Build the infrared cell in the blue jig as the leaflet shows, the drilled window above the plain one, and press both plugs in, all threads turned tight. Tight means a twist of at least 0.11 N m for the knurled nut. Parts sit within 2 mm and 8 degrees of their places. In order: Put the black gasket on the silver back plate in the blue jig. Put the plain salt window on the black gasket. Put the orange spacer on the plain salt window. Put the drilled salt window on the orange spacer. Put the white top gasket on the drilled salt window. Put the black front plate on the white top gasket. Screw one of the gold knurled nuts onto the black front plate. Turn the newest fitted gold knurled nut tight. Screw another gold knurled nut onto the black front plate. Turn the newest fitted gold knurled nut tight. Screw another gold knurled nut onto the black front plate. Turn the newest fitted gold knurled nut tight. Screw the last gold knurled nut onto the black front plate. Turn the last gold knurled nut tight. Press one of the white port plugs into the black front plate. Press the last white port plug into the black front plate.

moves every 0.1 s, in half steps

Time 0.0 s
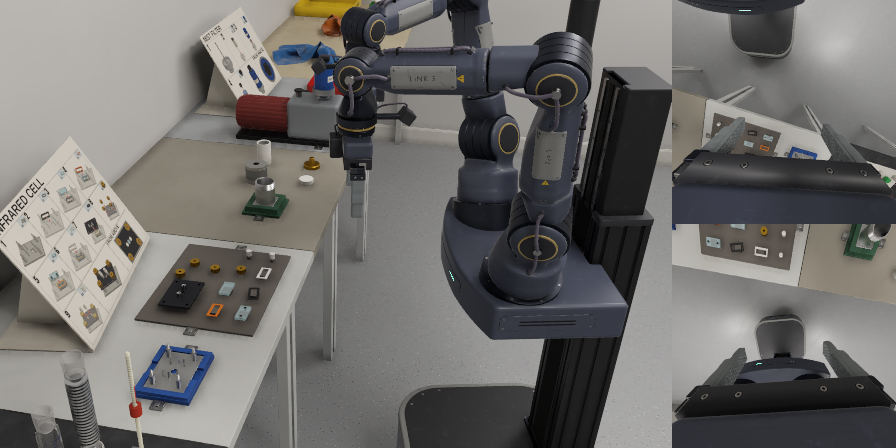C530 R514650599500600500494500600110e570583653 L510652536500600500505500400110e584584512

R503498501 L503498501
B504500497
B515500488
B531500476
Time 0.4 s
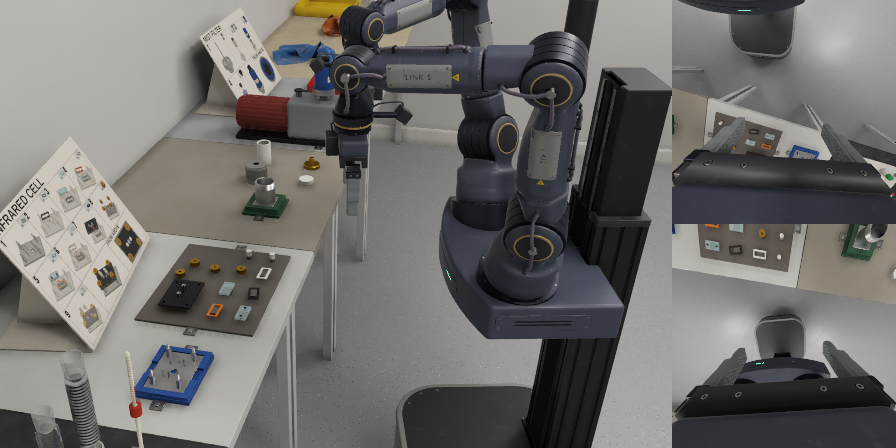C530 R512650601500600500496500600110e569583654 L507651537500600500503500400110e581584512

R494502501 B545499465
B556499457
B562498453
B561498453
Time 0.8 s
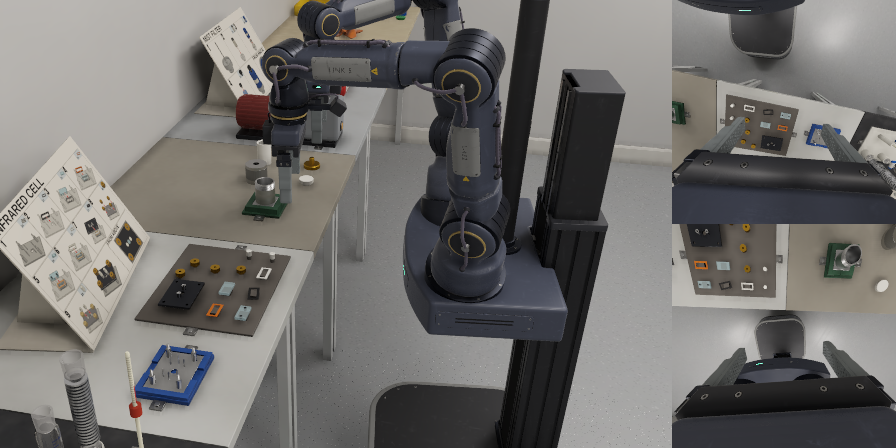C530 R490650612500600500509500600110e555583657 L477652550500600500491500400110e552584515

B558498455
B550499461
B539500470
B523500482
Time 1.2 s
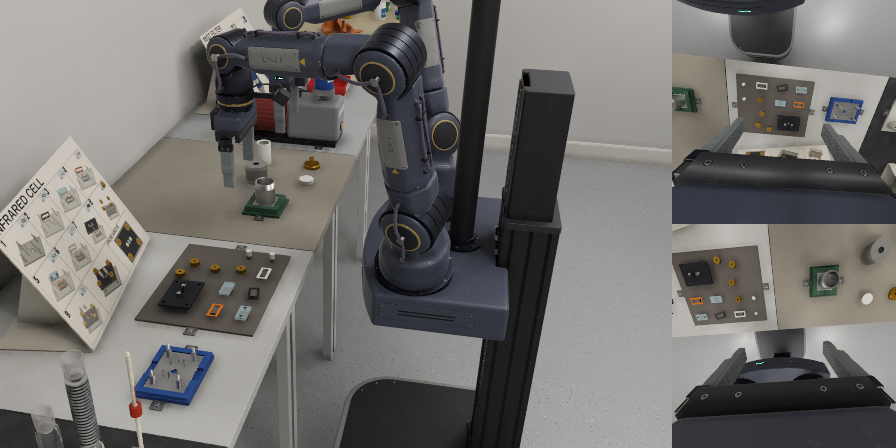C530 R474650624500600500519500598110e543583663 L454652563501600500481500402110e523584522

hold
hold
hold
hold
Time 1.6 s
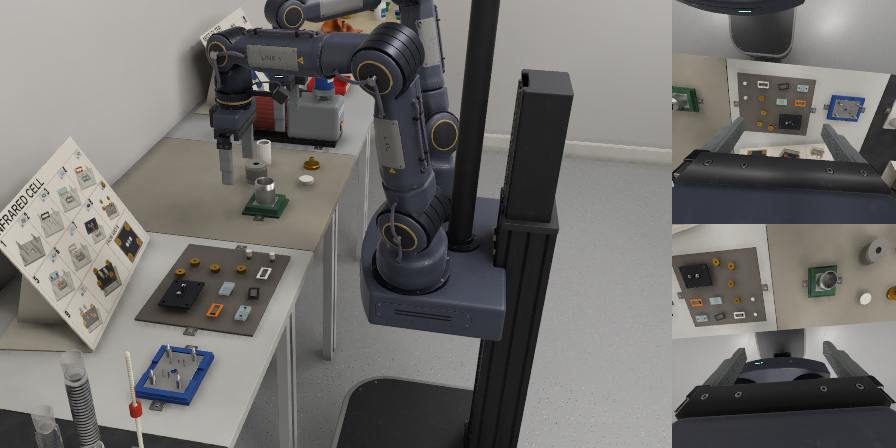C530 R475650624500600500519500598110e542583663 L455651564500600500481500402110e521584523

hold
hold
hold
R504498502 L504508500500488500460
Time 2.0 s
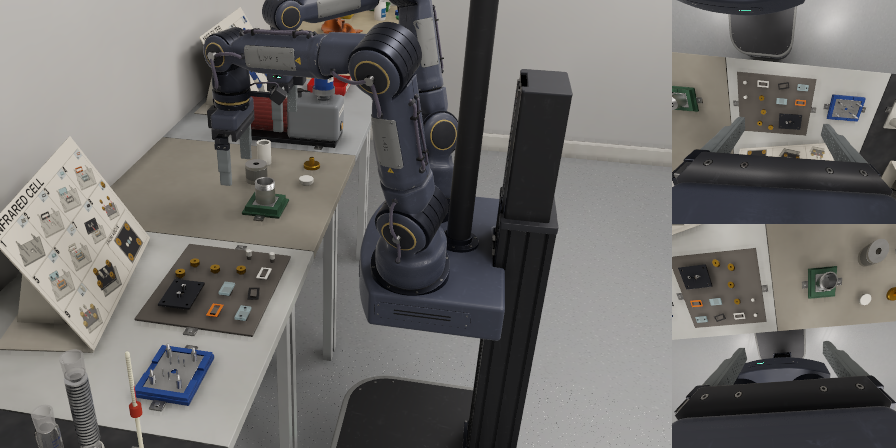C530 R474650624500600500519500598110e541583663 L454652564500600500481500402110e521584523

R506500506 L504522500500474500460
R510500513 L506544501500452500460
R513500518 L507562500501434502500
R516498523 L510574501501422502460
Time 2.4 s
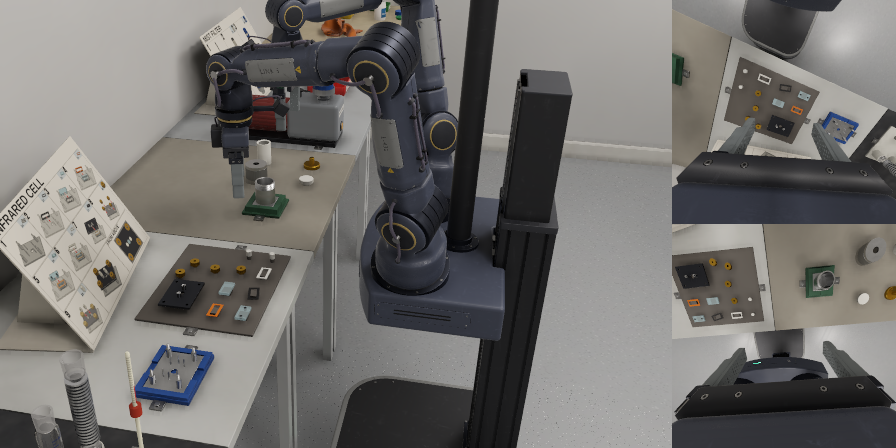C530 R476650627500600500519500598110e543583664 L455662564500600500519500402074e520584523

R519498526 L510576501500416500460
R521498530 L510576501500416500500
R521500534 L509578499500414500500
R525500536 L509576499500414500500
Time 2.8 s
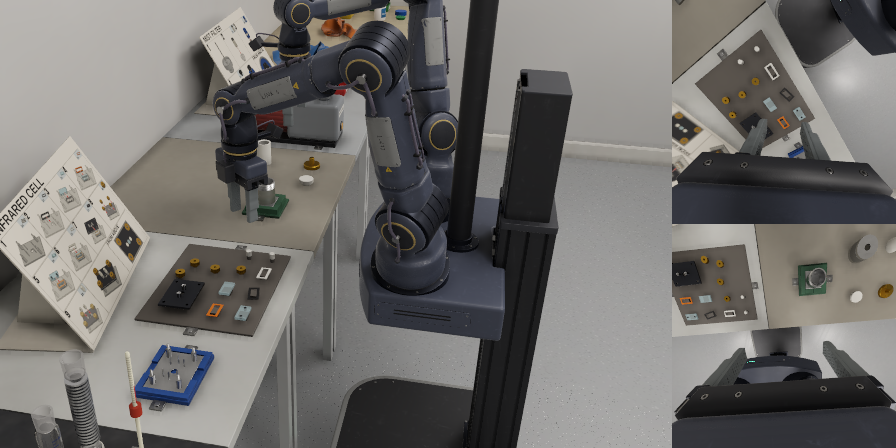C530 R479650633500600500519500598110e549583667 L457678564500600500571500430041e517584526

R525500536 L509578499500414500500
R525498536 L509582499501416502500
R525498536 L509590499501418502500
R525498536 L509602499500426500500
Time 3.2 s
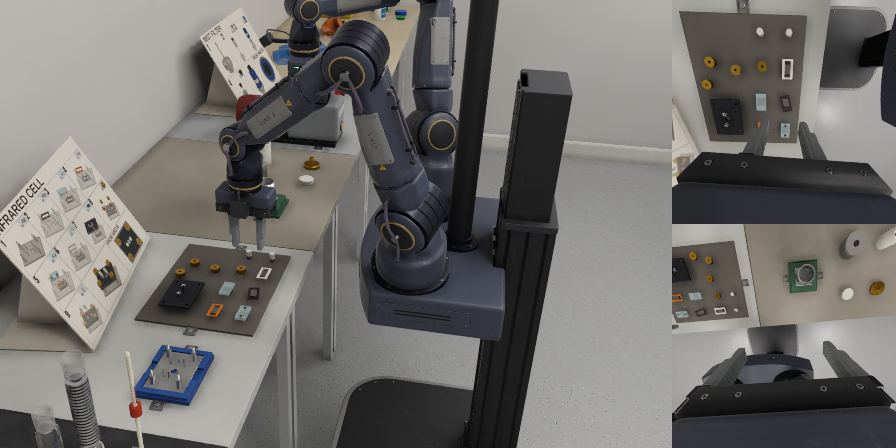C530 R484650641500600500519500598110e556584670 L458696564500600500598500481041e509586531

R523500533 L507602500500442500500
R522500531 L504596500500462500500
R520498528 L503576501501482502500
R517498524 L503552501
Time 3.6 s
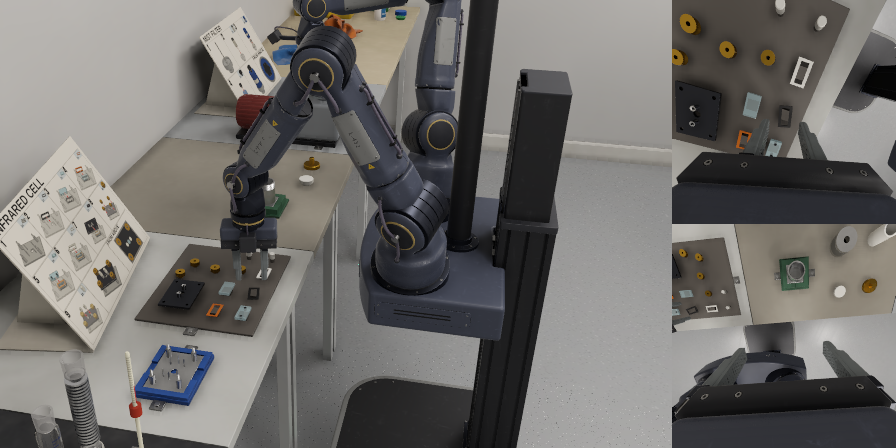C530 R488650647500600500519500598110e562584672 L459715564500600500600500504041e497590540

R514498519 L503532501500500500493
R511498514 L502514499498500501500
R507498507
R505500504
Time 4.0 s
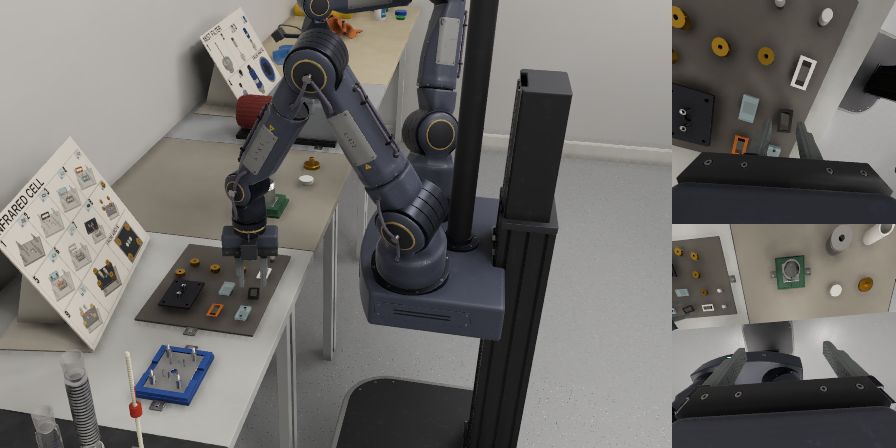C530 R490650650500600500519500598110e564585672 L459718564500600500600500505034e494592543

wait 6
R503498498
L502498499
R503498498
hold
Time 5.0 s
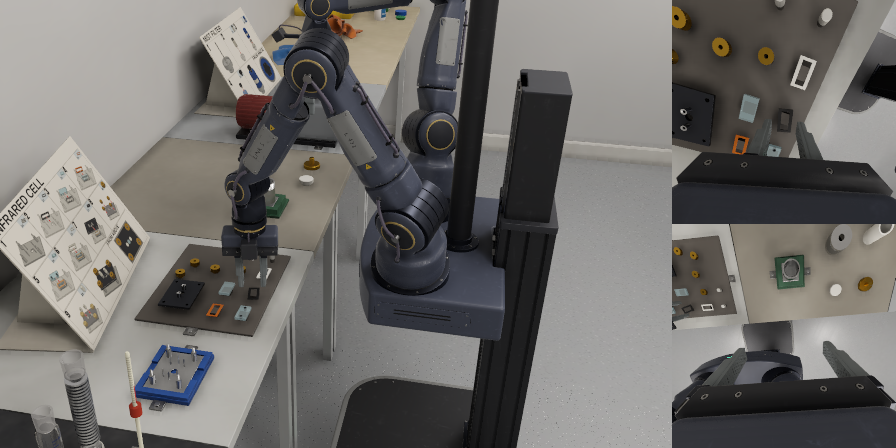C530 R490650650500600500519500598110e565585672 L459717564500600500600500504034e494592543

hold
L502506496
L504514495
L504522495502502499500
L502524496
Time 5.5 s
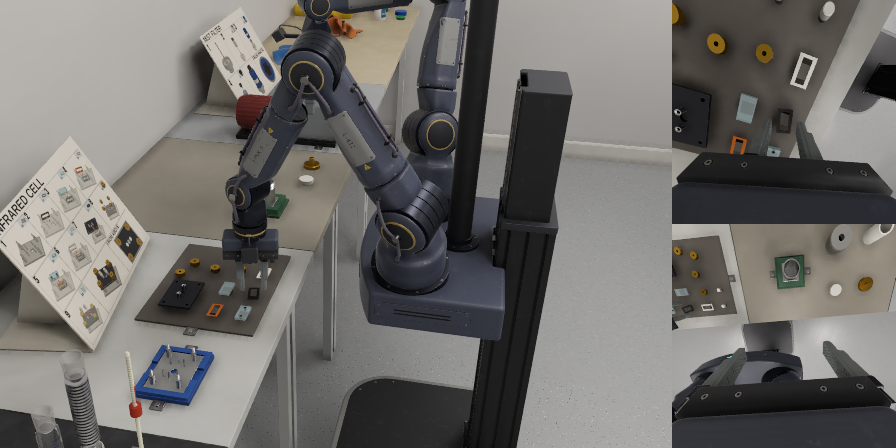C530 R490650650500600500519500598110e565585673 L459720563500600500600500504034e492593543

L502522496
L502512499
hold
L502500499
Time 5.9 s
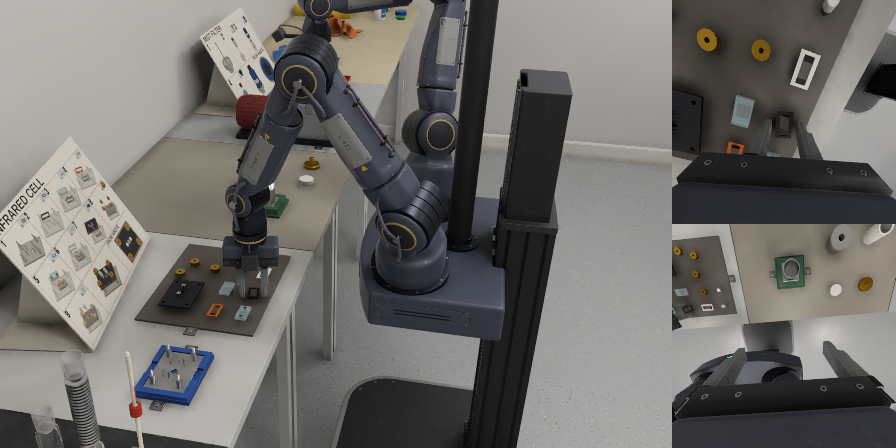C530 R490650650500600500519500598110e565585673 L459723563500600500600500503034e489595544

L502500499498500501485
hold
hold
hold
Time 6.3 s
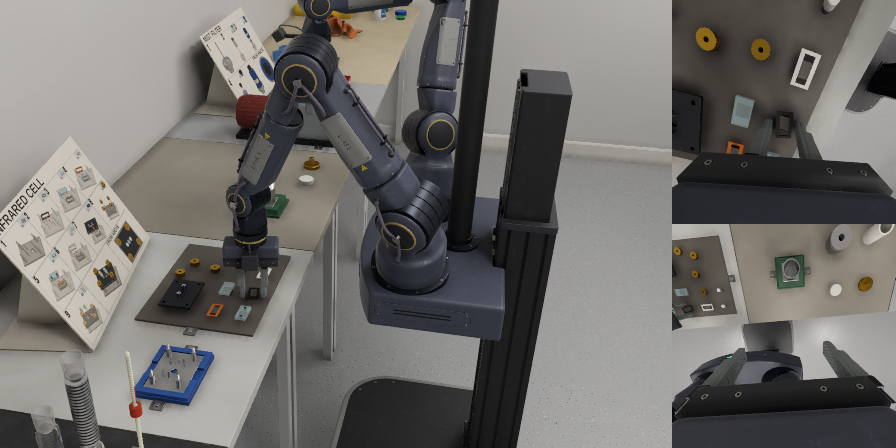C530 R490650650500600500519500598110e565585673 L459723563500600500600500503026e489595545

hold
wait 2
L500498500501500502496
hold
hold
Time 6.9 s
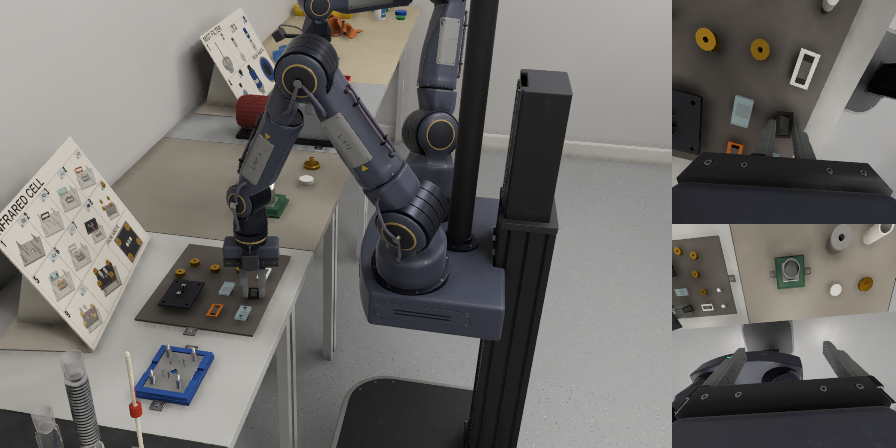C530 R490650650500600500519500598110e565585673 L459723563500600500600500503023e489595545

L500484500
L498468497
L492448479500502500500
L483444457500504500500
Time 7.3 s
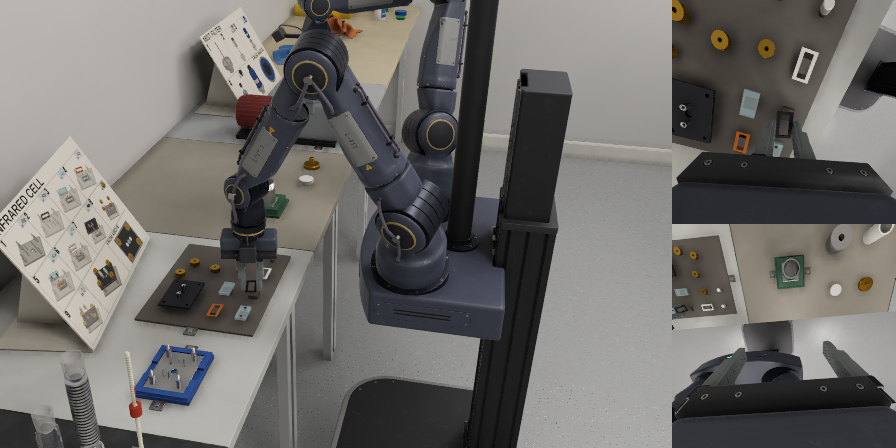C530 R490650650500600500519500598110e565585673 L458716560499600500600501502022e494592541

L468458428500506500500
L457478407500508500500
L451494398499510498500
L451496398500512500500
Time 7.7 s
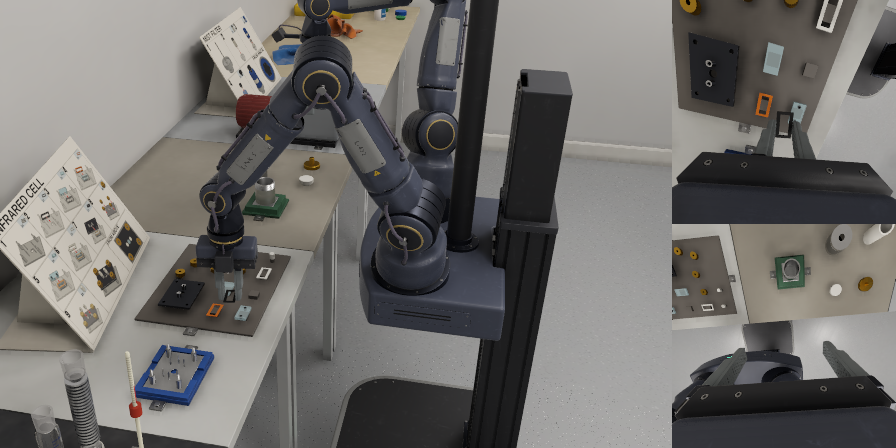C530 R490650650500600500519500598110e564585672 L449712542500600500600500496022e496592530

L452496400500512500500
L452496400498510501500
L451496398498510501500e484524458
L451496398498510501500
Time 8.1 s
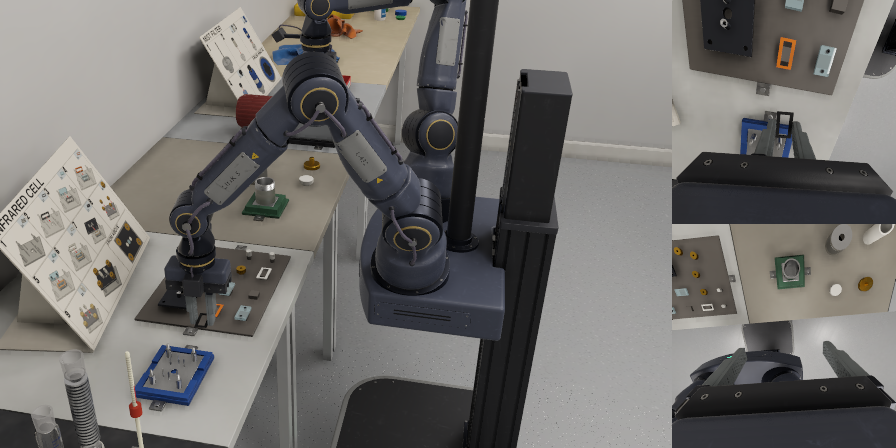C530 R490650650500600500519500598110e565585673 L439712521500600500599500489022e494596522

L455498404500510500500
L458502409500510500500
L465514425500508500500
L475526448498506501500
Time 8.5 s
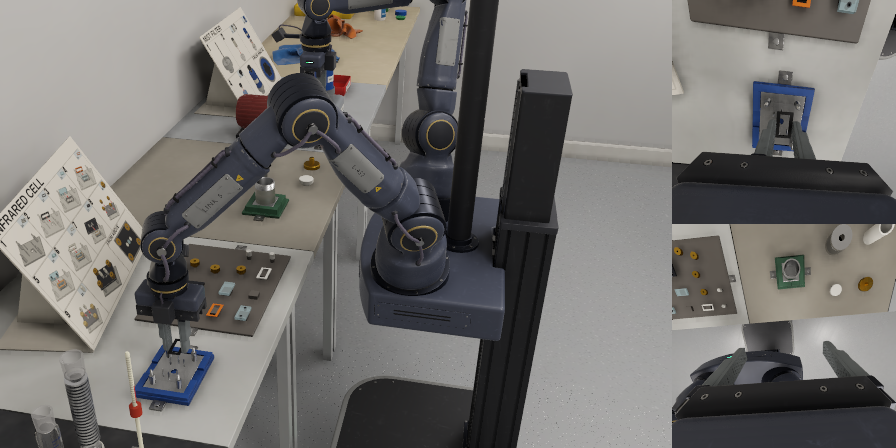C530 R490650650500600500519500598110e565585673 L431713504500600501598500482022e489602515

L488528472
L496522490
hold
L501504502
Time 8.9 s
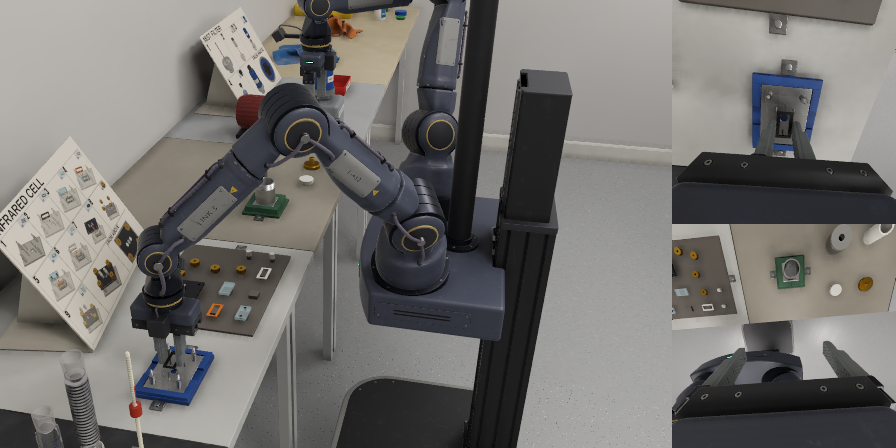C530 R490650650500600500519500598110e565585673 L429717502500600500598500482022e486605514

L501500502
hold
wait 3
L504496502
hold
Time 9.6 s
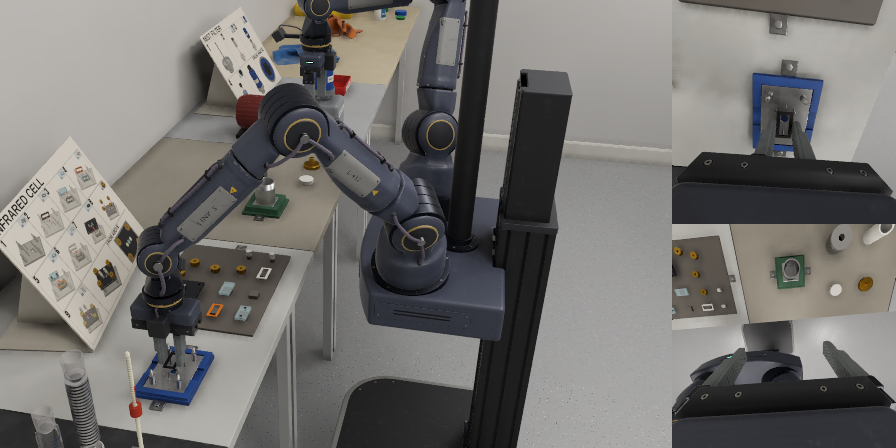C530 R490650650500600500519500598110e565585673 L429718502500600500598500482022e486605514

hold
hold
L502504499500502500500
L502510499
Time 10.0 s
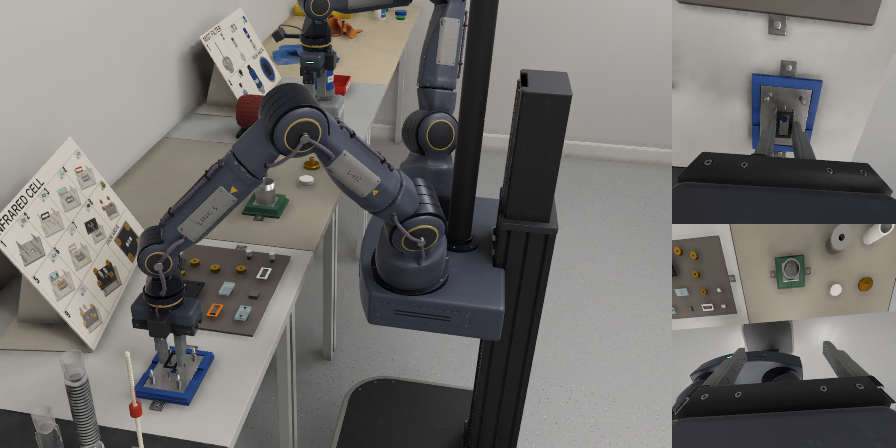C530 R490650650500600500519500598110e565585673 L430718502500600500598500481022e486605514

L502514499
L501516502
L501516502
L503516501
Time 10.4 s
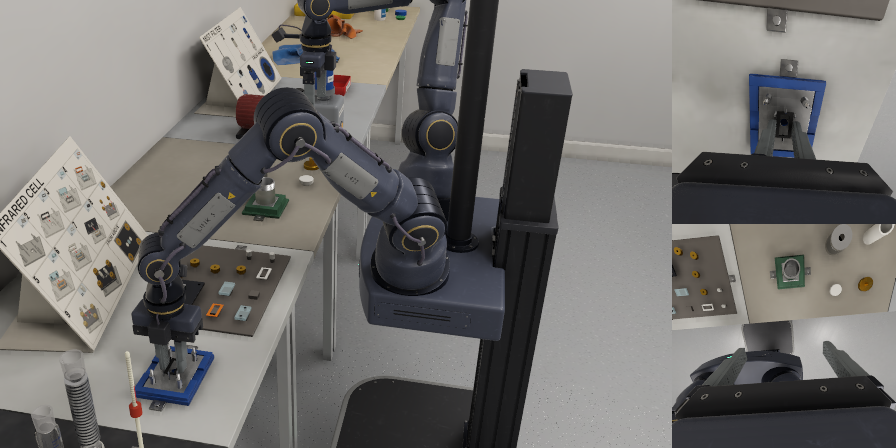C530 R490650650500600500519500598110e565585673 L429722502500600500598500481022e484607513

L503512501
L503510501
L502506499
hold
hold
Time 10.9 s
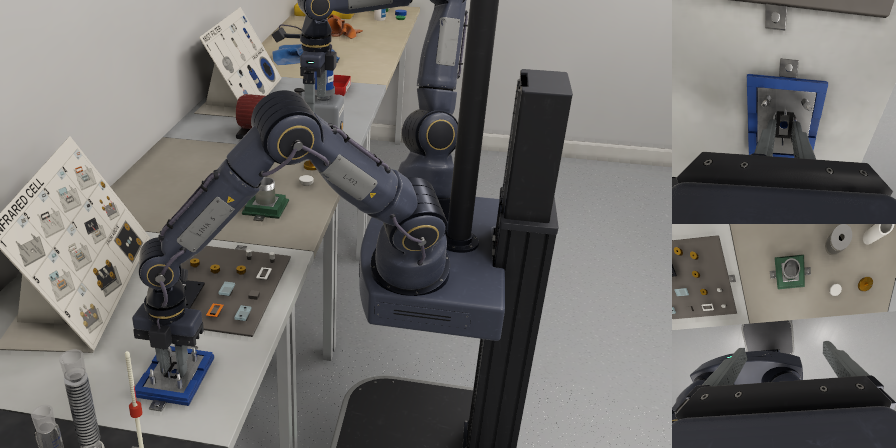C530 R490650650500600500519500598110e565585673 L430723502500600500598500481022e483608513

hold
L502500499500500500510
L502498499500500500506
hold
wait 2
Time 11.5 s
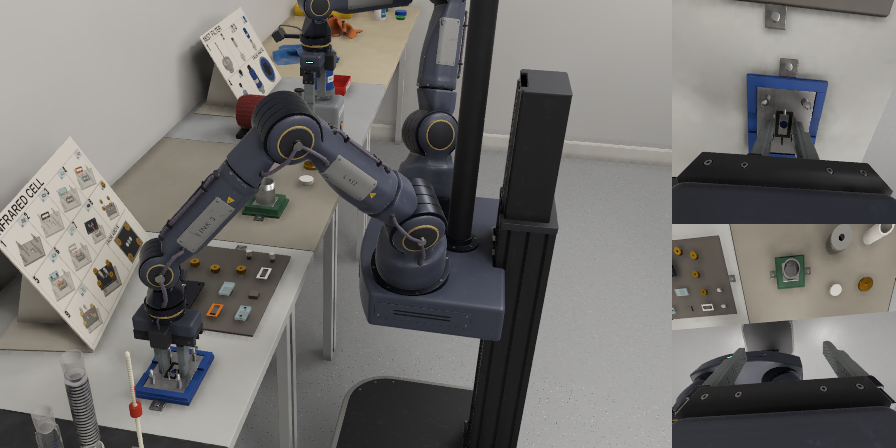C530 R490650650500600500519500598110e565585673 L429723502500600500598500481028e483608513

L501498502
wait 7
L503484501
L502468503501500502507
L505446516
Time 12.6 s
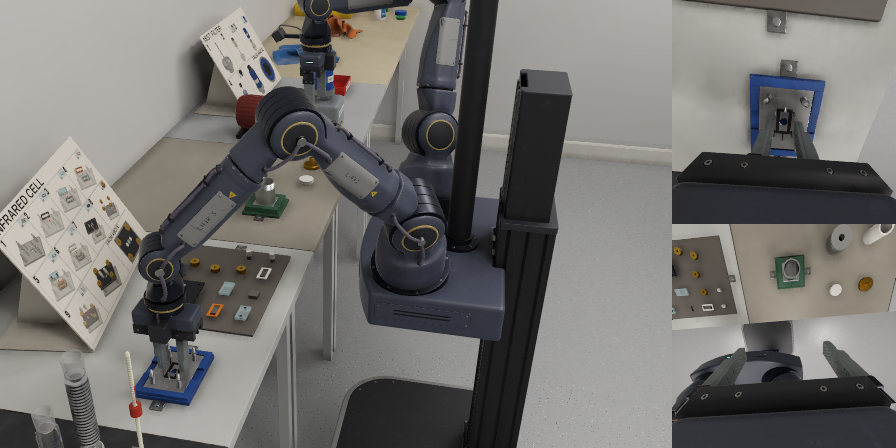C530 R490650650500600500519500598110e565585673 L430719502499600500598501481028e484607513

L510436536
L518450567
L525478593
L526496606499502498500
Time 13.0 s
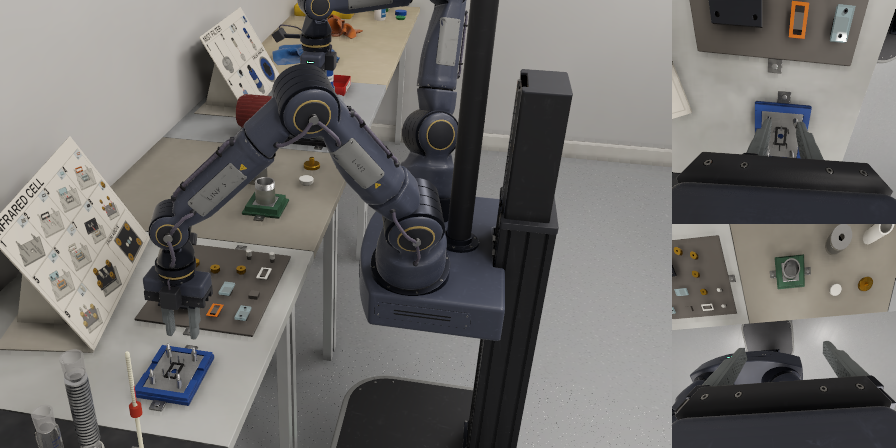C530 R490650650500600500519500598110e565585673 L433712517499600500598501481035e490599519

L528500610
L527500608e502486534
L528502607
L528502610
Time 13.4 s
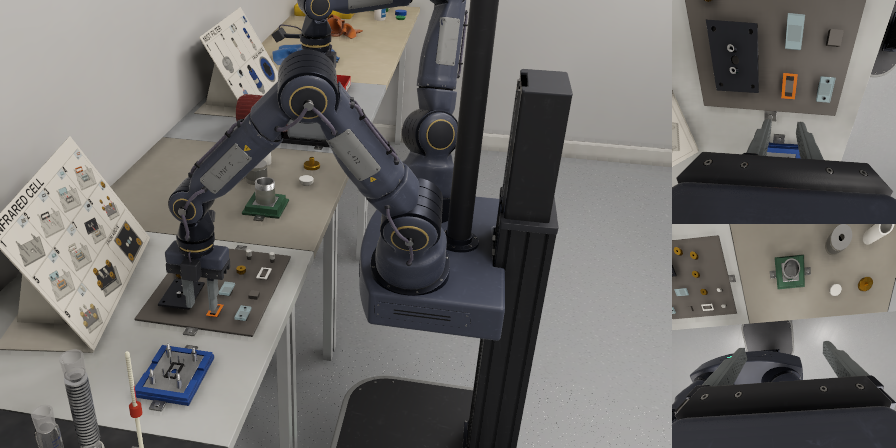C530 R490650650500600500519500598110e565585673 L438712539500600500598500480035e491596526

L527502608
L525500605
L525502597
L524508584
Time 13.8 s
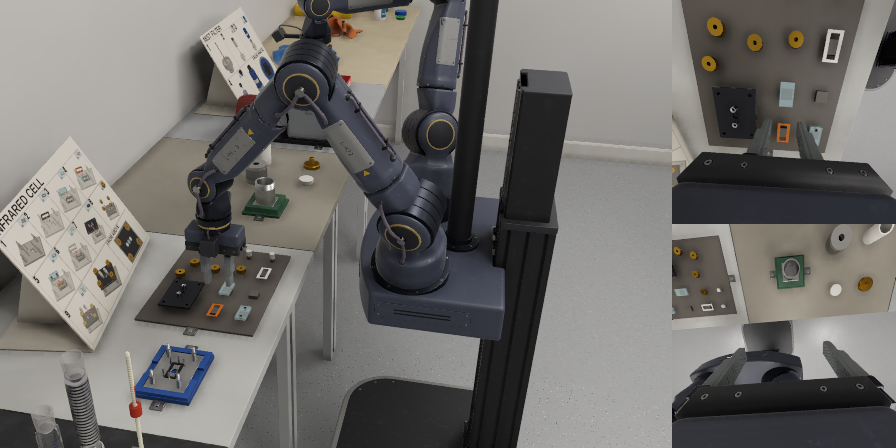C530 R490650650500600500519500598110e565585673 L443713560500600500598500480035e490595537

L517514565
L510518539
L505518516
L502512503
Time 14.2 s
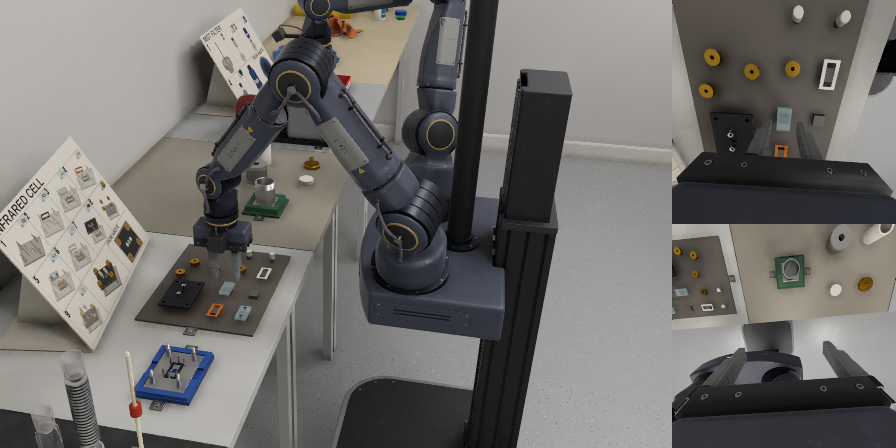C530 R490650650500600500519500598110e565585673 L445716567500600500598500480035e487596543

L502504499
hold
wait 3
L501500497
hold
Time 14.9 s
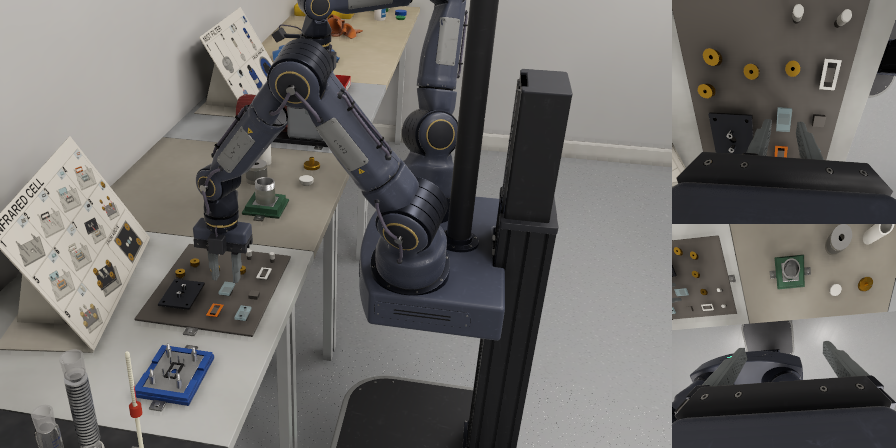C530 R490650650500600500519500598110e565585673 L445717567500600500598500480035e487596543

hold
hold
L502506499
L502514499
L502522499
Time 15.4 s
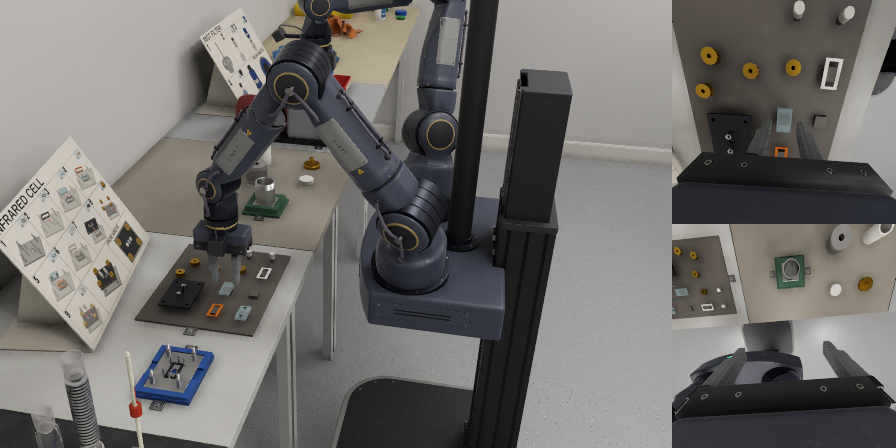C530 R490650650500600500519500598110e565585673 L445718567500600500598500480035e486597543

L502526499
L502522499
L502514499
hold
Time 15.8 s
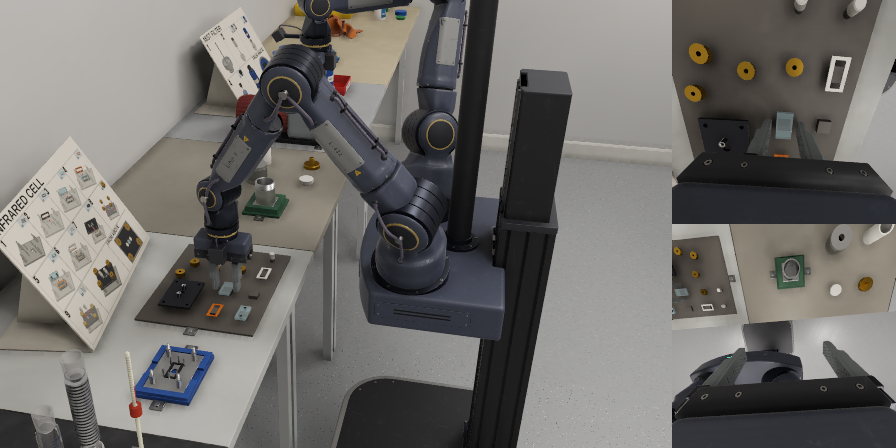C530 R490650650500600500519500598110e565585673 L445723567500600500598500480035e483599545

hold
hold
L502498499500500500484
hold
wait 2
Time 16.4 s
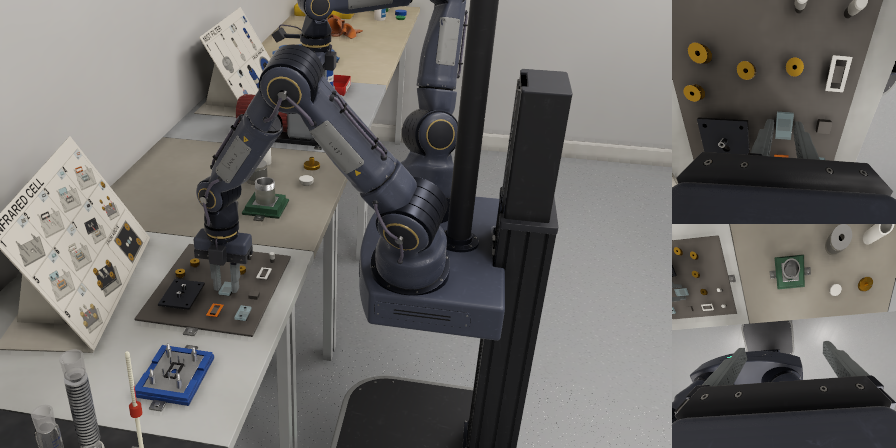C530 R490650650500600500519500598110e565585673 L445723567500600500598500480022e483599545

hold
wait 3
L503486501
L501470497
L496452479
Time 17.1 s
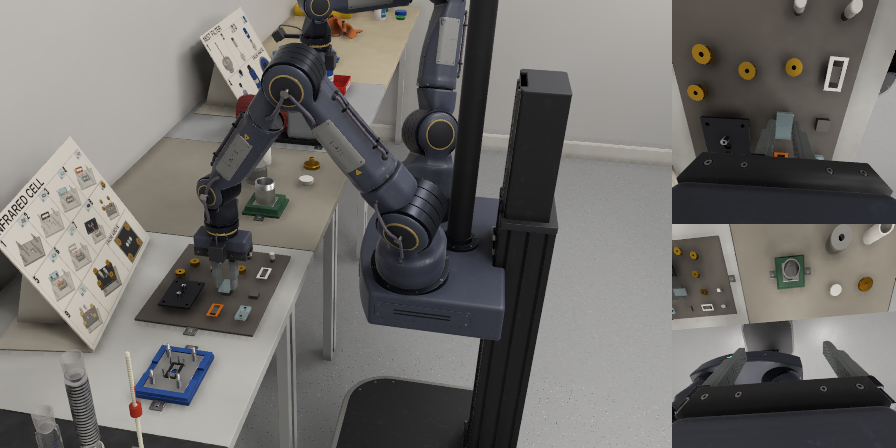C530 R490650650500600500519500598110e565585673 L445720567500600500598500480022e485598544

L490444454
L484456425
L479478405
L474492394e506506442
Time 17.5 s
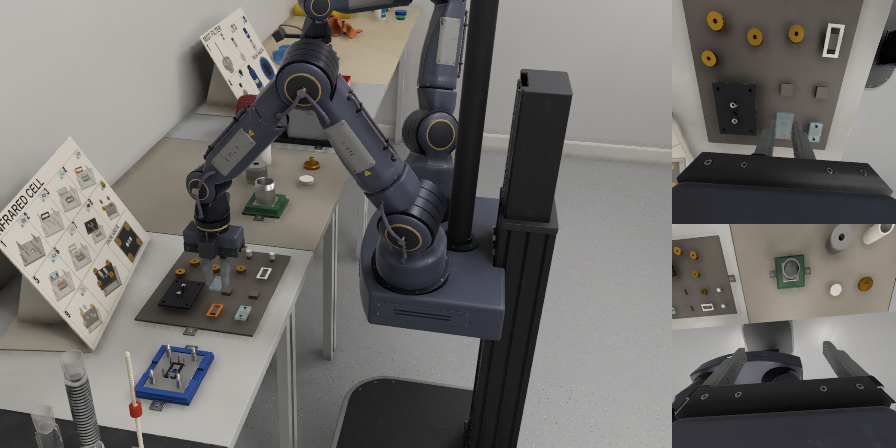C530 R490650650500600500519500598110e565585673 L442712553500600500598500480022e490595535

L476496393
L476498393
L477496390
L476496393
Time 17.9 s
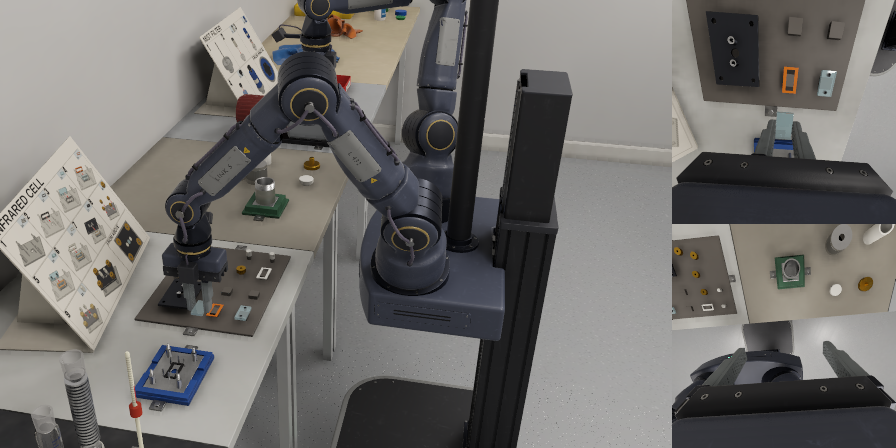C530 R490650650500600500519500598110e565585673 L436711531500600500598500480022e491597524

L476496393
L475500395
L478502403
L482514422
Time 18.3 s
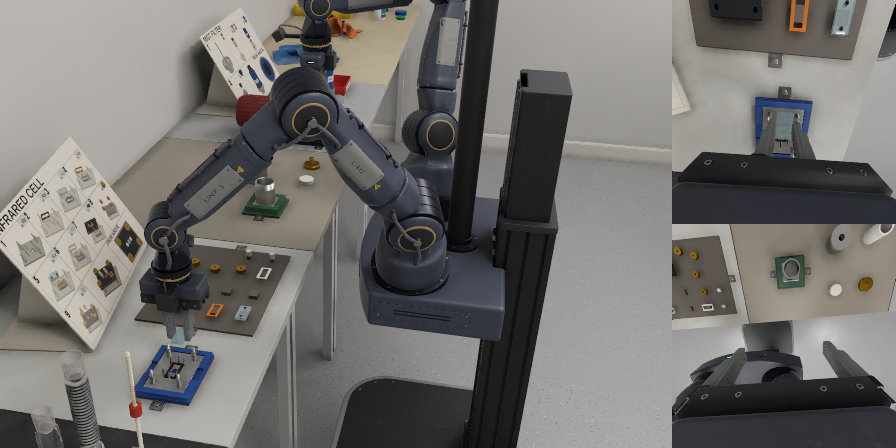C530 R490650650500600500519500598110e565585673 L431712510500600500598500480022e489601517

L489524444
L497528472
L499520491
L503510501
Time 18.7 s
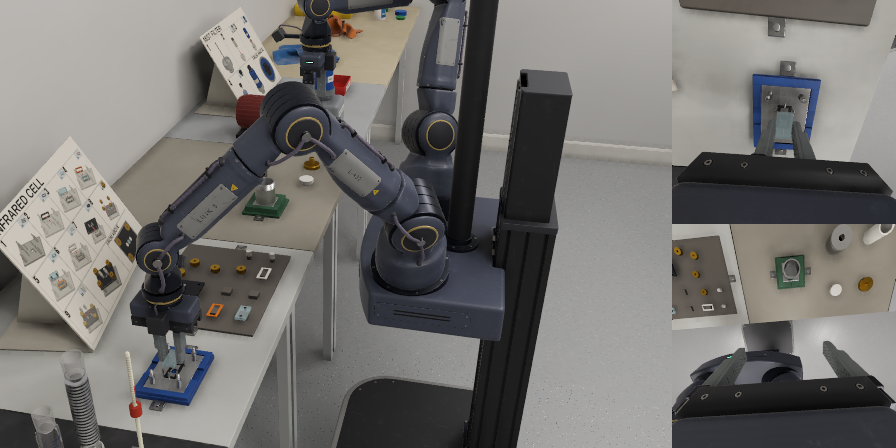C530 R490650650500600500519500598110e565585673 L429717502500600500598500480022e486605514

L501502502
hold
hold
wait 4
L503504501
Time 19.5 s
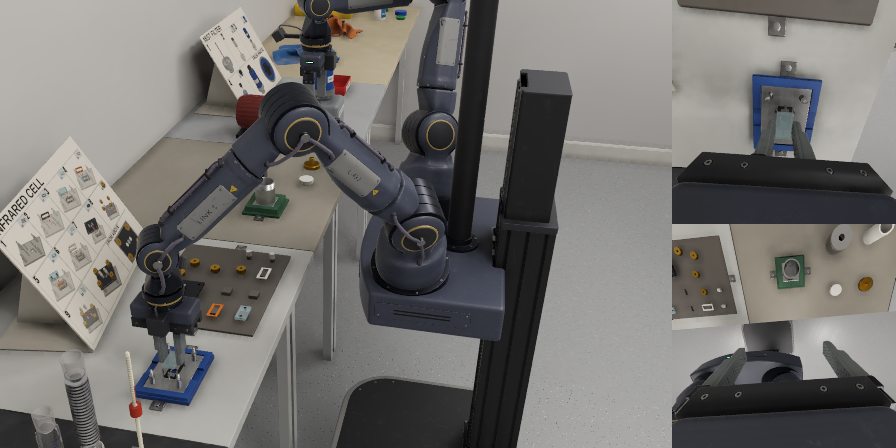C530 R490650650500600500519500598110e565585673 L429717502500600500598500480022e486605514

L503512501501498502500
L503518501
L503518501500500500500
L501516502
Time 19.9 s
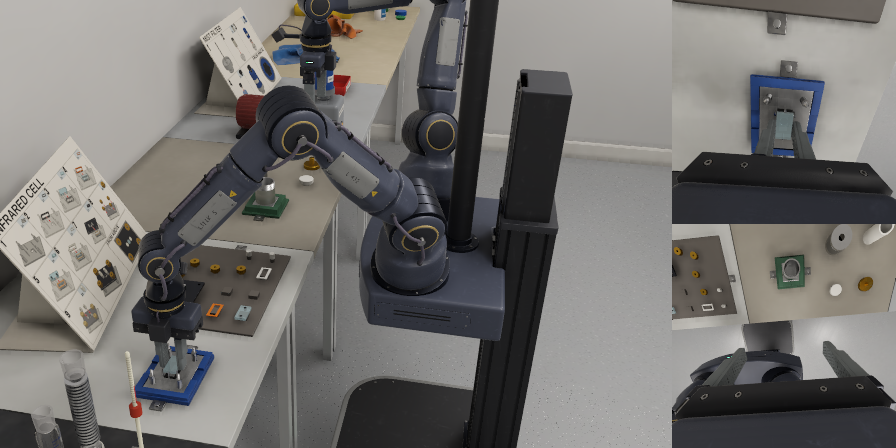C530 R490650650500600500519500598110e565585673 L430720502500600500598500480022e484607514

L501514502
L503508501
hold
hold
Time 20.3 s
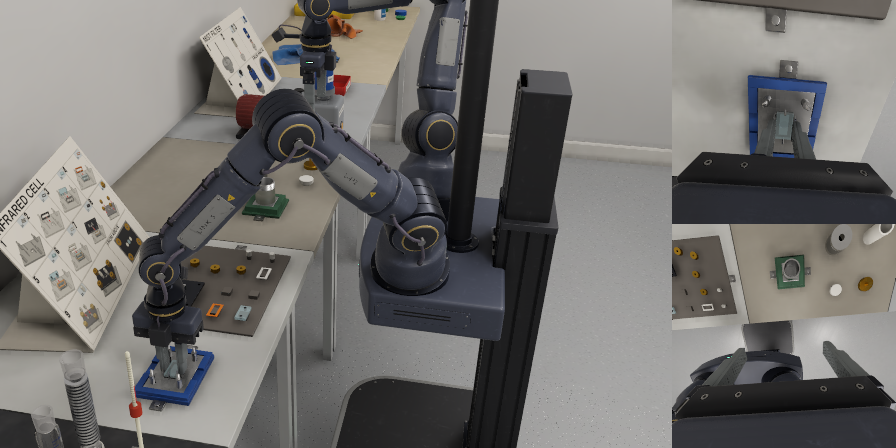C530 R490650650500600500519500598110e565585673 L430723502500600500598500480022e483608514

L500498500500500500510
L500498500500500500506
hold
L503498501
hold
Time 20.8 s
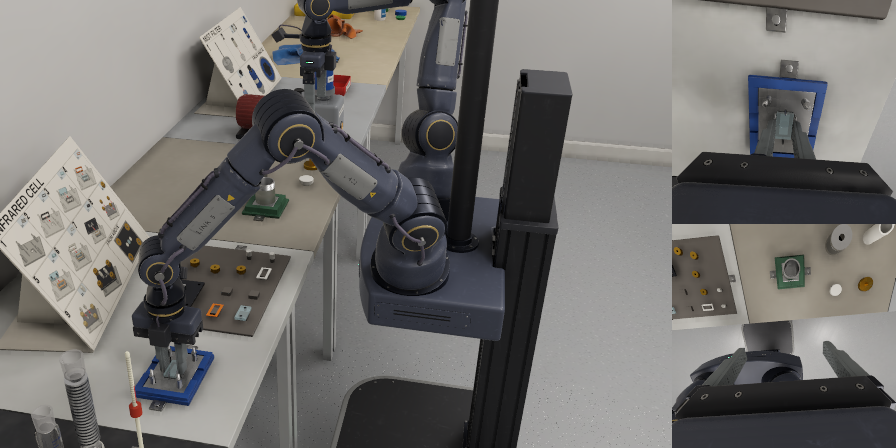C530 R490650650500600500519500598110e565585673 L429723502500600500598500480022e483608513

hold
hold
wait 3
L501484502
L503468505500500500507
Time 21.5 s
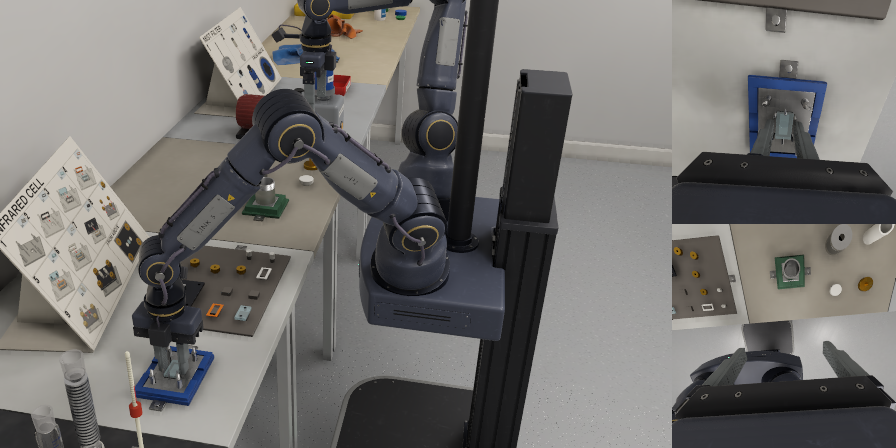C530 R490650650500600500519500598110e565585673 L429722502500600500598500480028e484607514

L506448522
L514442545
L521458576
L529484600e519472531
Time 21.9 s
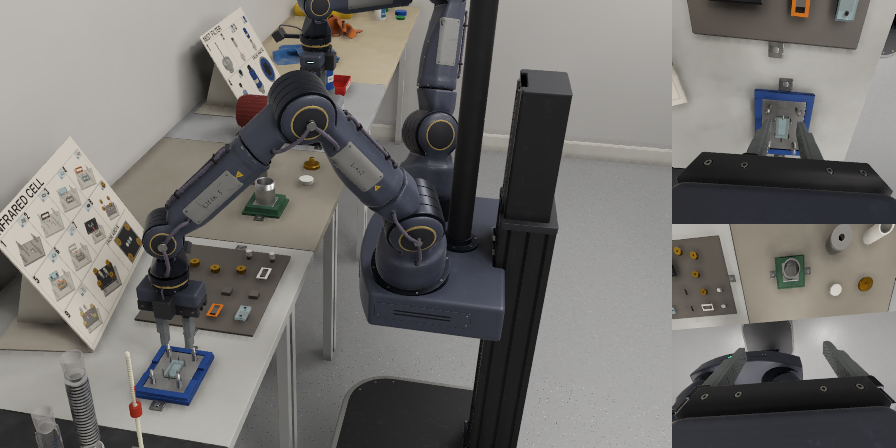C530 R490650650500600500519500598110e565585673 L432712511500600500598500480035e489600518

L530500613
L530502613
L530504609
L527506605
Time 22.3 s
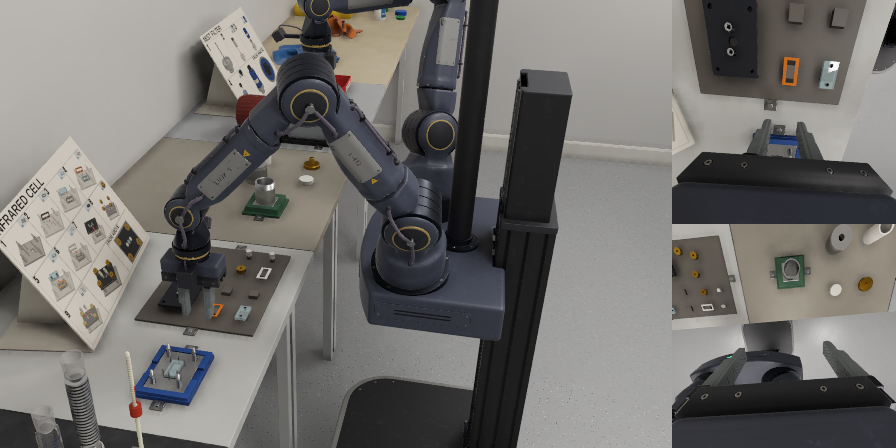C530 R490650650500600500519500598110e565585673 L437713533500600500598500480035e490597526

L523510591
L519514568
L514520541
L507520519501498502500
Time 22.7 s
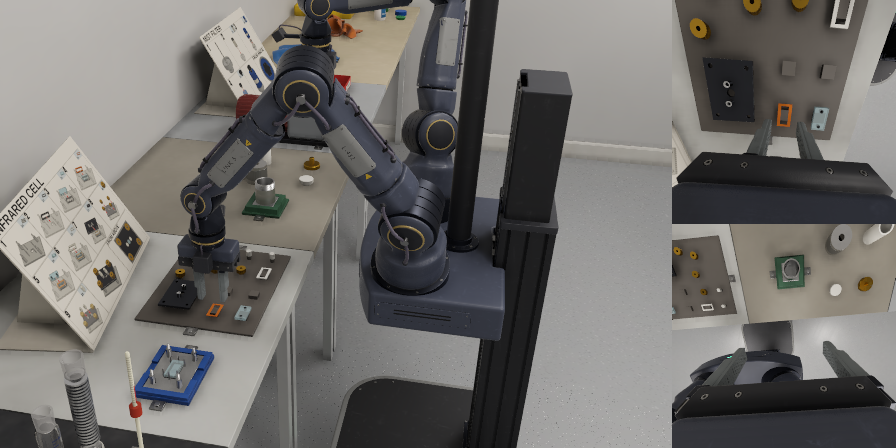C530 R490650650500600500519500598110e565585673 L441716548500600500598500480035e488596533

hold
hold
hold
L502500499
hold
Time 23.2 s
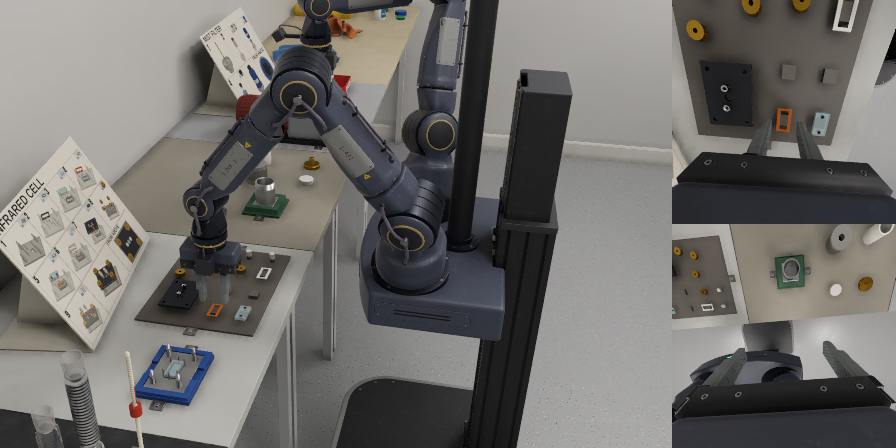C530 R490650650500600500519500598110e565585673 L441717549499600500598501481035e488597533

L502508499
L500516500
L500524500
L500526500
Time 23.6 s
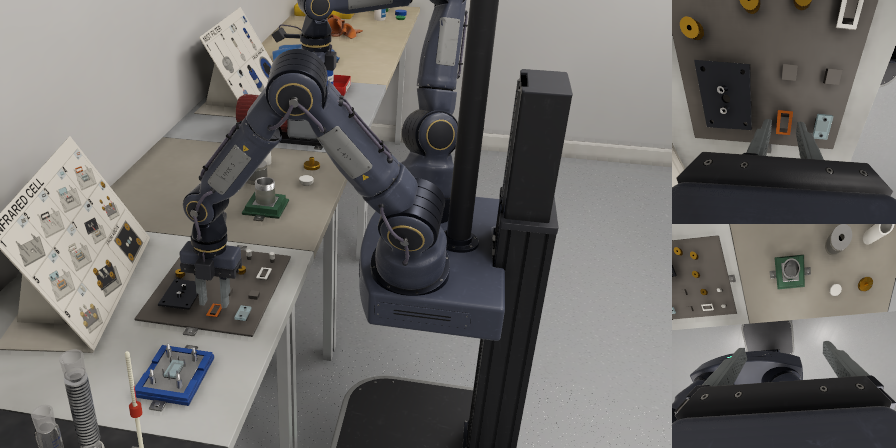C530 R490650650500600500519500598110e565585673 L441720549499600500598501481035e485598534

L502522499
L502512499500502500500
hold
hold
